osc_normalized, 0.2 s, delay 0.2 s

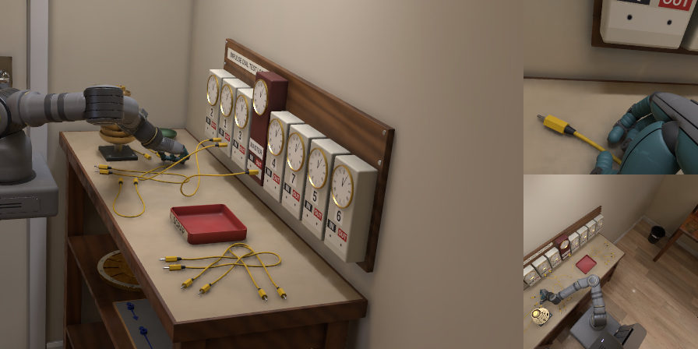R 545 161 4, 28 52 -81, 88 -48 0, 5, tips 15 27 89, 15 52 90, 5 37 61. Base. Camera -142 -1950 760, 39 86 -33, 92 -38 9

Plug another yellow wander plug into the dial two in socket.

[-0.006, 0.001, -0.002, -0.013, 0.003, 0.001, 0.82, -0.004, -0.025, 0.011, -0.003, 0.027, 0.011, 0.000, 0.000, 0.012, 0.000, 0.000, 0.000]
